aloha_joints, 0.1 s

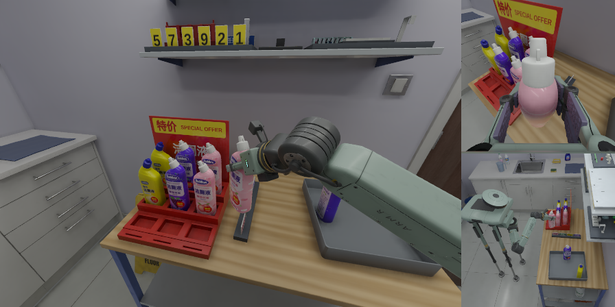R joints 63 99 -50 131 -83 64 31, 640 163 305, 55 61 -57, 75 -67 0, 51. Torso joints 618. Base. Camera 241 34 557, 83 33 -46, 37 -93 0
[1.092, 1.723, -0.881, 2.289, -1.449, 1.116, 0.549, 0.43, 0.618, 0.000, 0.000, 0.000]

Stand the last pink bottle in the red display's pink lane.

[0.985, 1.690, -0.946, 2.292, -1.446, 1.060, 0.463, 0.30, 0.618, 0.000, 0.000, 0.000]
